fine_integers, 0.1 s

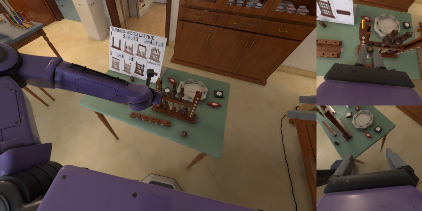R 495 -452 286, 45 54 -71, 76 -65 0, 94. L 513 95 208, 69 -18 -70, -25 -97 0, 19. Base. Camera 120 14 696, 55 11 -83, 20 -98 0
49532,-45215,28606,-23975,-11109,-9844,9400,51286,9499,20800,27852,-3585,11782,1880,0,0,0

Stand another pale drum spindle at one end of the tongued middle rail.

49527,-45222,28606,-23966,-11107,-9848,9400,49967,2079,22843,27281,-4754,11604,0,5,-2,-2
